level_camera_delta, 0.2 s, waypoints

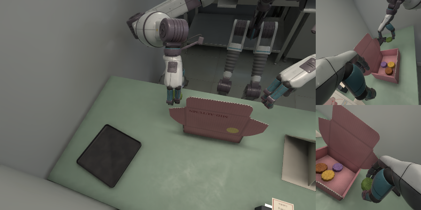R -5 621 470, 0 100 1, -23 1 -97, 46, tips 22 23 153, 30 89 154, 6 91 154. L 341 563 379, -12 99 -6, 90 13 42, 70, tips 21 -13 153, 30 -103 154, 6 -103 154. Base. Camera 1654, -11 82 56, 99 14 0

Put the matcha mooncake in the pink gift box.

R562508479501500500486t500509499i500495500m500497499 L500500500500500500501t500500500i500500500m500500500 B500500500
